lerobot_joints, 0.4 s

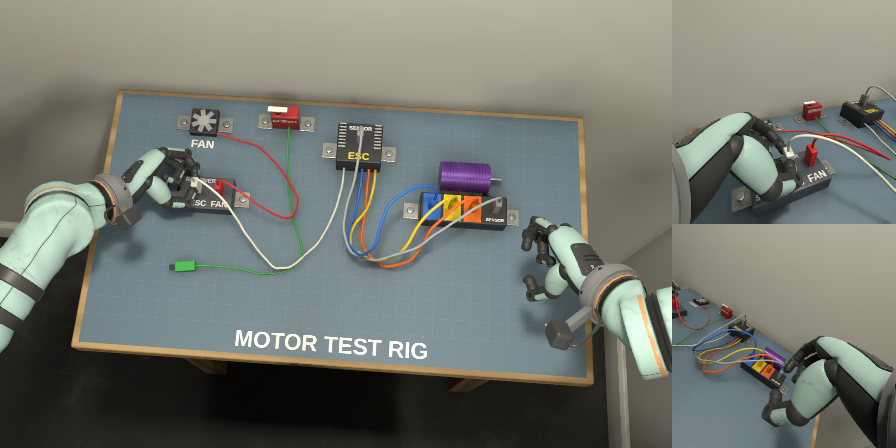R joints 116 91 -75 114 -104 65 -137, 568 -198 159, 4 40 -92, 100 4 6, 16, tips 14 19 91, 14 59 92, 5 36 62. L joints 91 73 -70 78 135 -40 34, 703 216 39, -2 -72 -69, -100 4 0, 5, tips 16 -26 90, 16 -48 92, 5 -38 53. Torso joints 111. Base. Camera 343 9 979, 31 1 -95, 3 -100 -1
{"right_j1.pos": 116.1, "right_j2.pos": 91.2, "right_j3.pos": -75.0, "right_j4.pos": 114.2, "right_j5.pos": -103.8, "right_j6.pos": 64.9, "right_j7.pos": -137.2, "right_grip.pos": 20, "right_thumb_x.pos": 14.4, "right_thumb_y.pos": 19.1, "right_thumb_z.pos": 91.0, "right_index_x.pos": 13.9, "right_index_y.pos": 59.3, "right_index_z.pos": 92.0, "right_middle_x.pos": 5.3, "right_middle_y.pos": 36.4, "right_middle_z.pos": 61.9, "left_j1.pos": 90.6, "left_j2.pos": 72.6, "left_j3.pos": -70.4, "left_j4.pos": 77.8, "left_j5.pos": 134.6, "left_j6.pos": -40.5, "left_j7.pos": 33.7, "left_grip.pos": 6, "left_thumb_x.pos": 15.6, "left_thumb_y.pos": -26.0, "left_thumb_z.pos": 90.0, "left_index_x.pos": 15.6, "left_index_y.pos": -48.3, "left_index_z.pos": 91.8, "left_middle_x.pos": 5.5, "left_middle_y.pos": -37.8, "left_middle_z.pos": 52.7, "t1.pos": 110.6, "forward.pos": 0.0, "left.pos": 0.0, "turn_left.pos": 0.0}

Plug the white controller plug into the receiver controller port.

{"right_j1.pos": 116.1, "right_j2.pos": 91.1, "right_j3.pos": -75.0, "right_j4.pos": 114.1, "right_j5.pos": -103.8, "right_j6.pos": 64.9, "right_j7.pos": -137.3, "right_grip.pos": 21, "right_thumb_x.pos": 14.7, "right_thumb_y.pos": 19.0, "right_thumb_z.pos": 91.0, "right_index_x.pos": 13.4, "right_index_y.pos": 59.3, "right_index_z.pos": 91.9, "right_middle_x.pos": 5.3, "right_middle_y.pos": 36.3, "right_middle_z.pos": 61.9, "left_j1.pos": 90.1, "left_j2.pos": 72.1, "left_j3.pos": -69.9, "left_j4.pos": 77.5, "left_j5.pos": 134.7, "left_j6.pos": -40.3, "left_j7.pos": 32.6, "left_grip.pos": 0, "left_thumb_x.pos": 18.6, "left_thumb_y.pos": -53.2, "left_thumb_z.pos": 72.9, "left_index_x.pos": 21.0, "left_index_y.pos": -24.3, "left_index_z.pos": 70.8, "left_middle_x.pos": 5.5, "left_middle_y.pos": -37.8, "left_middle_z.pos": 53.8, "t1.pos": 110.5, "forward.pos": 0.0, "left.pos": 0.0, "turn_left.pos": 0.0}
